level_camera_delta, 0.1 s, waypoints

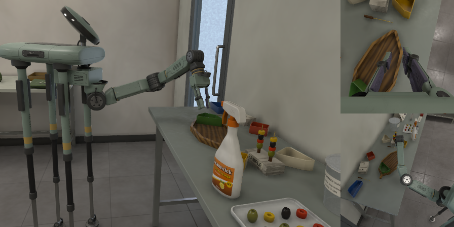R 180 307 1273, 21 87 -44, -90 0 -44, 28. Base. Camera 1416, 1 27 96, 100 -5 0

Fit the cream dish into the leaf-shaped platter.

R500500501500499500500 B524458518
